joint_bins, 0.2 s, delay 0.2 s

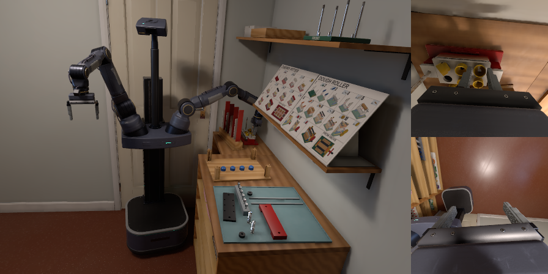R joints -13 1 -31 93 -19 81 -16, 363 -398 350, 0 0 -100, 0 -100 0, 110. L joints 88 47 -10 48 7 73 -16, 34 765 83, -3 -14 -99, 98 -19 0, 34. Torso joints 575. Base. Camera 1715 -202 772, -88 30 -37, 29 95 7

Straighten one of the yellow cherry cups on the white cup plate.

128 128 128 128 128 128 128 255 128 128 128 128 128 128 128 79 128 128 128 128
